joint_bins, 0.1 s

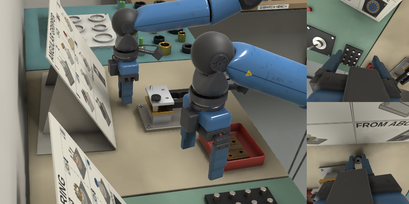R joints 4 30 53 0 -82 -8, 601 -250 28, 0 -1 -100, 7 -100 1, 24. L joints 0 18 95 0 -114 14, 534 217 162, 0 0 -100, 24 -97 0, 94. Torso joints 803. Base. Camera 819 961 770, -20 -83 -52, -98 22 4

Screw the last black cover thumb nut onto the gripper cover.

128 125 139 128 120 91 0 128 128 128 128 128 128 255 128 128 128 128
